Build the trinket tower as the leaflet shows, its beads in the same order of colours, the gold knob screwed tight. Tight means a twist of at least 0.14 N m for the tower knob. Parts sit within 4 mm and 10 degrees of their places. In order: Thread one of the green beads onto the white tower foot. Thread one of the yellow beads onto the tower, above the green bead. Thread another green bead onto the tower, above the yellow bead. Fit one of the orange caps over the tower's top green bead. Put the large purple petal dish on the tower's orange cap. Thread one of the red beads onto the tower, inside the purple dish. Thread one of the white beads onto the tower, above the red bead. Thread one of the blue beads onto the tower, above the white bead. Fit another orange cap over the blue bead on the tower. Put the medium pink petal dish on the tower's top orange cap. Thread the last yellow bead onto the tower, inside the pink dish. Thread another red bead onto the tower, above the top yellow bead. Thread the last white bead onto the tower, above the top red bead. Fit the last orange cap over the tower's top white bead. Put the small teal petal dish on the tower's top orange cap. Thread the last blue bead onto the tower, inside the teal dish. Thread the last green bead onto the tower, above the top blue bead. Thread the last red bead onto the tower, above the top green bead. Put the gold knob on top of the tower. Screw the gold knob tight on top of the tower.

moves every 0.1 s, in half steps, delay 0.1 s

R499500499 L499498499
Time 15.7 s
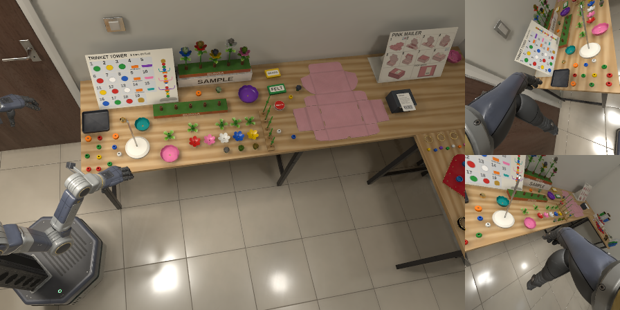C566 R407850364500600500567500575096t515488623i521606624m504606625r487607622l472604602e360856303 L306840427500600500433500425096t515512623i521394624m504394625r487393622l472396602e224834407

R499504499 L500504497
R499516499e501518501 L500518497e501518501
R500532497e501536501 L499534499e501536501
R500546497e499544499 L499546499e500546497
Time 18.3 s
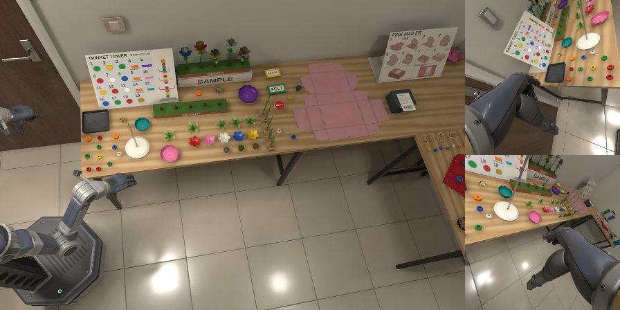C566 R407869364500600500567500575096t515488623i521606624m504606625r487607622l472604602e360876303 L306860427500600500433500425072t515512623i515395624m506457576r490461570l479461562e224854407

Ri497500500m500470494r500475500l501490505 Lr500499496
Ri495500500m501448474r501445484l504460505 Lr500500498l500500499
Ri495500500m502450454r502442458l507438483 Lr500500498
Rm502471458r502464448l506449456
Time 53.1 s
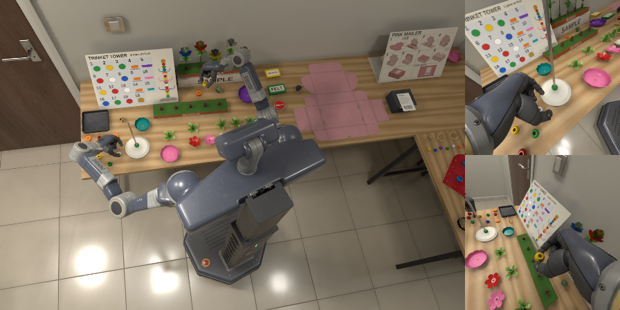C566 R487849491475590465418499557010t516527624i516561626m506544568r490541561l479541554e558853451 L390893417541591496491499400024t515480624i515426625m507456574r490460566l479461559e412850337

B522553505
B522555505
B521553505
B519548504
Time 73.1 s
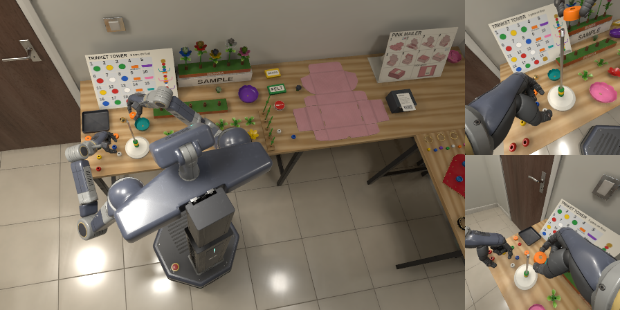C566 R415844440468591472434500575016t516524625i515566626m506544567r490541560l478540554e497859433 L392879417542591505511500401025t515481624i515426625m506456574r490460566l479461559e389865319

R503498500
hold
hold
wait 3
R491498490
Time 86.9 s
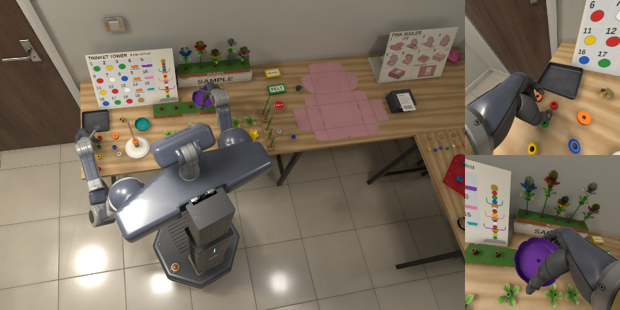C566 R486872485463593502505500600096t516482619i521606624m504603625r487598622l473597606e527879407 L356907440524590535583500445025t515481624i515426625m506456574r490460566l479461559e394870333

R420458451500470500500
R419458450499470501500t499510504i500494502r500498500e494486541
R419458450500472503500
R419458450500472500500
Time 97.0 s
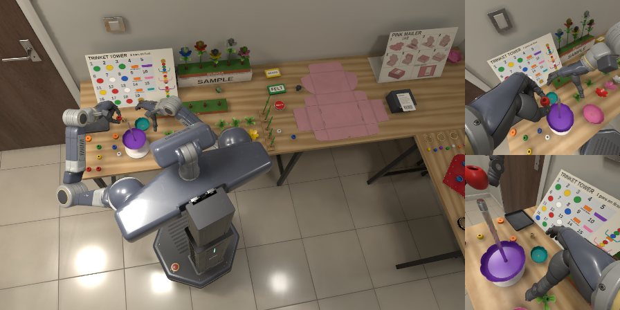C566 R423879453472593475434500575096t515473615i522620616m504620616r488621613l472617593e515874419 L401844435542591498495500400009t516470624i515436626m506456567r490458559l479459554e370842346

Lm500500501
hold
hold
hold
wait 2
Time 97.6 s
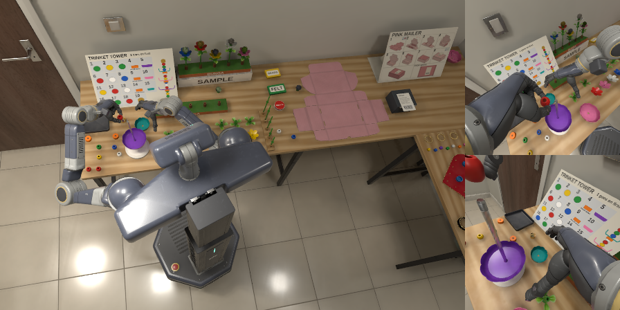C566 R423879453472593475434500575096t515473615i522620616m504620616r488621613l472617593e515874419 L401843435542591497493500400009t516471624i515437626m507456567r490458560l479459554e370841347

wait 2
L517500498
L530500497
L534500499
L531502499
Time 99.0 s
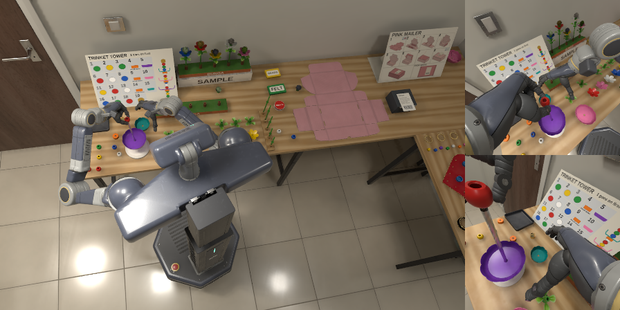C566 R423879453472593475434500575096t515473615i522620616m504620616r488621613l472617593e515874419 L408847435542591497493500400009t516471624i515437626m507456567r490458560l479459554e372845347

L501542499
L501562499e518534478
L501582499e524542473
L501594499e531548472
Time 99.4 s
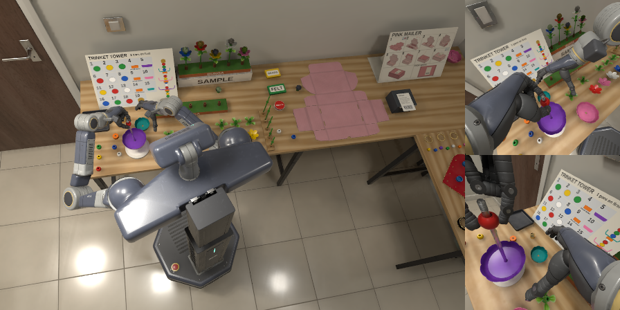C566 R423879453472593475434500575096t515473615i522620616m504620616r488621613l472617593e515874419 L408860435542591497493500400009t516471625i515437626m507456567r490458560l479459554e376852343

L503598500e538548473
L503598500e539544475
L501598499e536540478
L501594499e535536482
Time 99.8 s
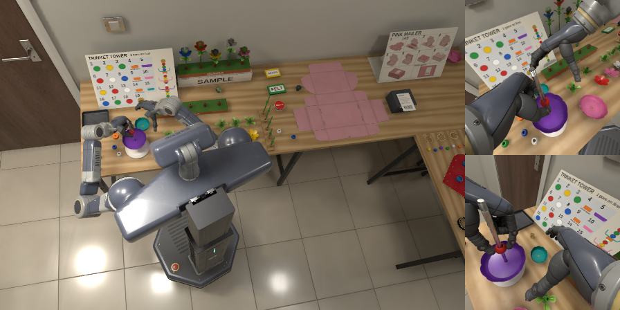C566 R423879453472593475434500575096t515473615i522620616m504620616r488621613l472617593e515874419 L408882435542591497493500400009t516471625i515437626m507456567r490458560l479459554e384862337

L501576499e529526487
L501554499e520516492
L501528499e510508496
Le503502500
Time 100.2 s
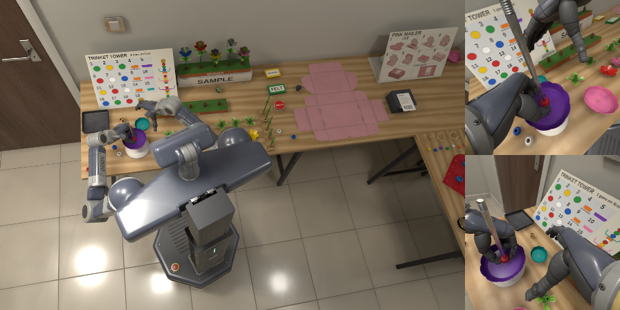C566 R423879453472593475434500575096t515473615i522620616m504620616r488621613l472617593e515874419 L408895435542591497493500400009t516471625i515437626m507456567r490458560l479459554e389866335

hold
Lt501495499m500500501l500501501
hold
hold
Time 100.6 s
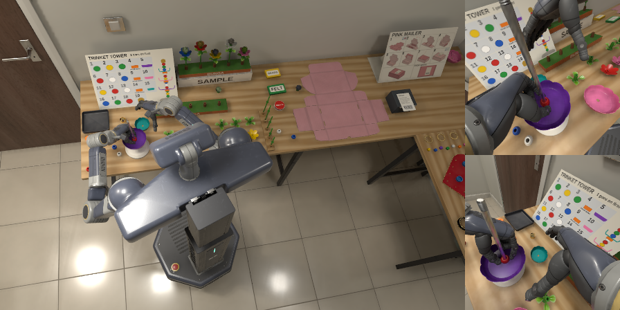C566 R423879453472593475434500575096t515473615i522620616m504620616r488621613l472617593e515874419 L408895435542591497493500400009t516471625i515437626m507457568r490458560l478460555e389866335

hold
L503498500
hold
hold
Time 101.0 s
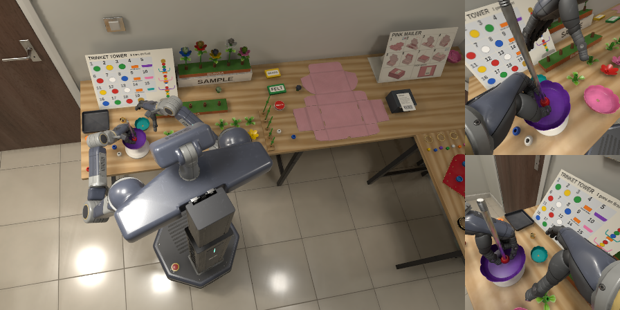C566 R423879453472593475434500575096t515473615i522620616m504620616r488621613l472617593e515874419 L408895435542591497493500400009t516471625i515437626m507457568r490458560l478460555e389866335

L501498499t500496499i500503499
Lt500499500i500501500
L501498499500502500500t500501500i500499500
L500496500t500502500i500498500
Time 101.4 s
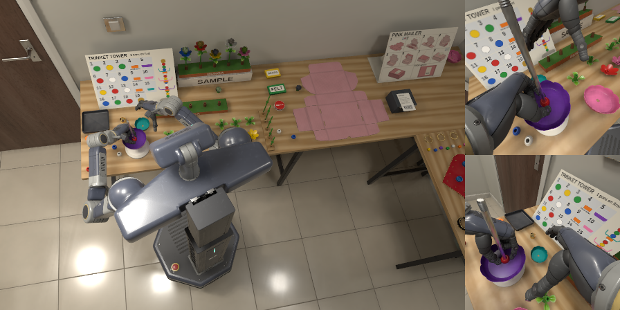C566 R423879453472593475434500575096t515473615i522620616m504620616r488621613l472617593e515874419 L408895435542591497493500400010t516472625i515436626m507456568r490458560l478460555e389866335

L492478500t500503500i500497500
L479462498t500504500i499495500
L457470488t500508500i500490500m500500502r500500502l500500502
L439494480i500492500m500501503
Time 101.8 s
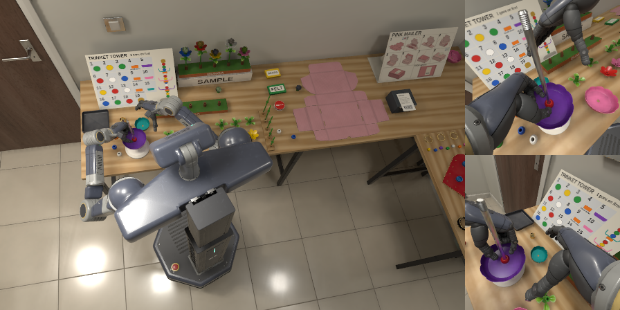C566 R423879453472593475434500575096t515473615i522620616m504620616r488621613l472617593e515874419 L403890434542591497492500400018t516477625i515430626m507456569r490458561l478460555e386864335

L433528474t499504500m500501503e495496480
L439552469500498500500m500500504r500500502l500500502e504504478
L449556471
L459548476r500500502
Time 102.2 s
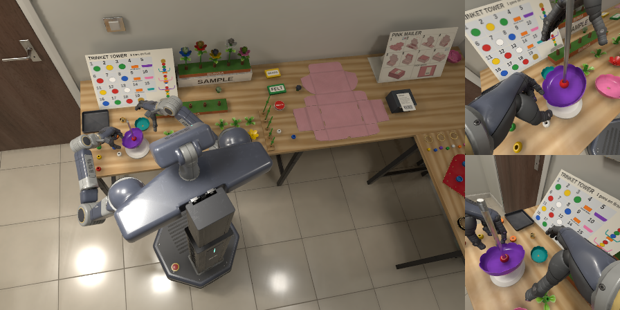C566 R423879453472593475434500575096t515473615i522620616m504620616r488621613l472617593e515874419 L389898428542591497493500400024t515481625i515426626m507457573r490458563l478460558e386864331

L468538483l501500501
L474530486r500501501
L482522489
L488514492r500501501
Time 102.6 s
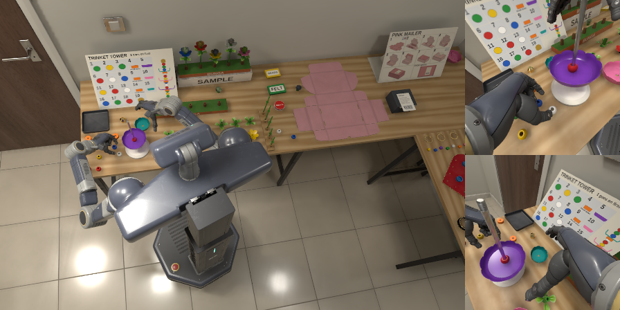C566 R423879453472593475434500575096t515473615i522620616m504620616r488621613l472617593e515874419 L383906425542591497493500400025t515481625i515425626m507457574r490459565l479460559e388865330

L492508494
L496504496
hold
hold
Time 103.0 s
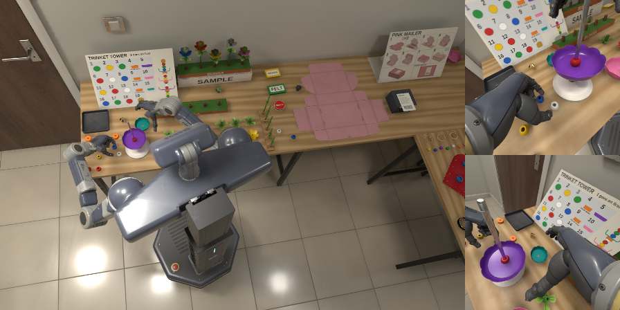C566 R423879453472593475434500575096t515473615i522620616m504620616r488621613l472617593e515874419 L382907425542591497493500400025t515481625i515425626m507457574r490460566l479460559e388865330

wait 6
L509514498
L517532495
L522542494
L520542495
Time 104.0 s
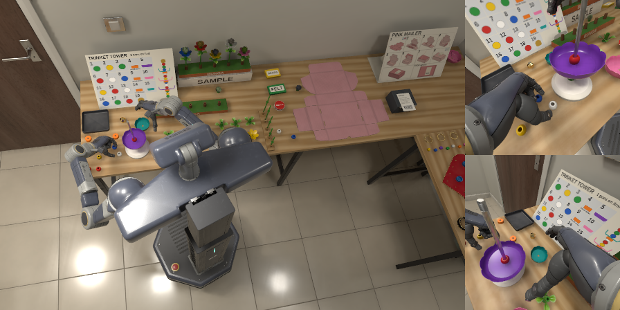C566 R423879453472593475434500575096t515473615i522620616m504620616r488621613l472617593e515874419 L384912424542591497493500400025t515481625i515425626m507457574r490460566l479460559e391867329

L519534497e511508498
L514522498e506504497
L507510499e503502500
Le501500501
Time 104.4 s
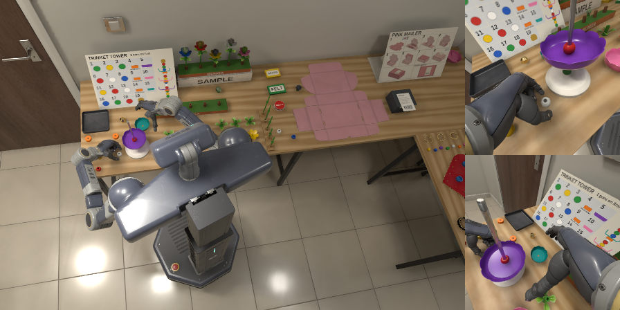C566 R423879453472593475434500575096t515473615i522620616m504620616r488621613l472617593e515874419 L387918424542591497493500400025t515481625i515425626m507457574r490460566l479460559e393869329

hold
hold
Lt500495500i500505500
Lt500494500i500506500
Li500506500
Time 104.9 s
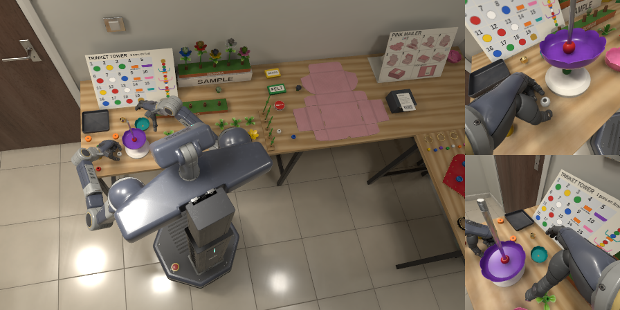C566 R423879453472593475434500575096t515473615i522620616m504620616r488621613l472617593e515874419 L387918424542591497493500400021t515479625i515429626m507457574r490460566l479460559e393869329

Lt500493500i500506500
Lt499493499i500506499
Lt499493499i500507499
Lt499493499i500506500
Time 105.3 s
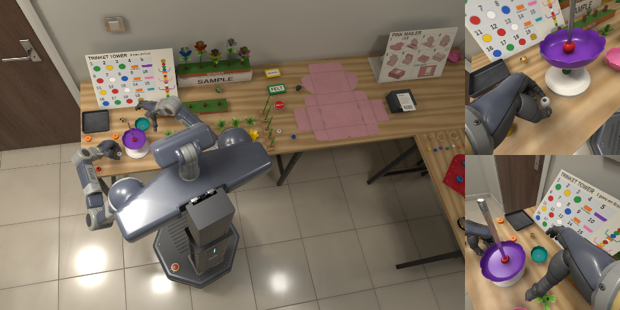C566 R423879453472593475434500575096t515473615i522620616m504620616r488621613l472617593e515874419 L387918424542591497493500400012t516473625i515437625m507457574r490460566l479460559e393869329

hold
Lt499497499i500501499
Lt500493498i501505498m500500498r500500498l500500498
L501498499m500500497r500500497
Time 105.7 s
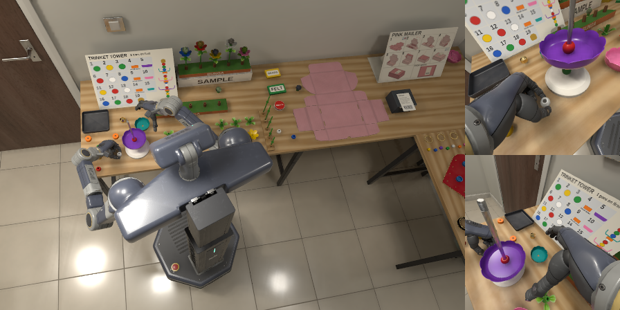C566 R423879453472593475434500575096t515473615i522620616m504620616r488621613l472617593e515874419 L387918424542591497493500400010t516472624i515438625m507457574r490460565l479460559e393869329

L501476499t500492498i501507498m500500497l500500497
L499450499t500494499i501506499m500500497r500500497
L492428497500498500500t500496499i501504499m500500497r500500497l500500498
L483418496500496500500m500500497r499499498l500499498e471478494
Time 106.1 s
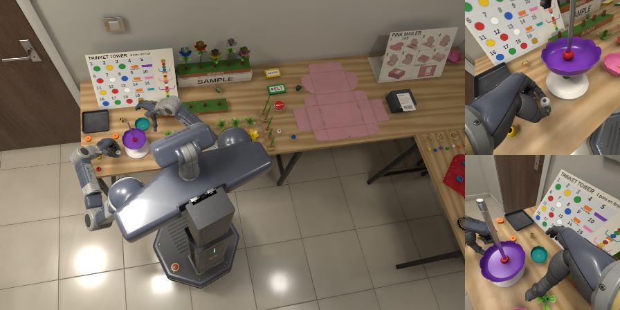C566 R423879453472593475434500575096t515473615i522620616m504620616r488621613l472617593e515874419 L386909423542591497494500400009t516471624i516438625m507456570r491460561l479460556e391868328

L469412496500494500500i500504499e463472496
L459410494500494500500e462468500
L452410492500492500500e460464501
L454414494500492500500e462462503
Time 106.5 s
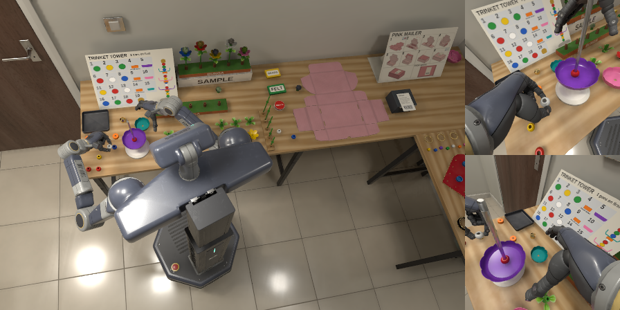C566 R423879453472593475434500575096t515473615i522620616m504620616r488621613l472617593e515874419 L377890422542591500499500400009t516471624i515438625m507456568r490459560l478459554e383861327

L464428493500494500500e469468504
L476448495500496500500e477476505
L487472498
hold
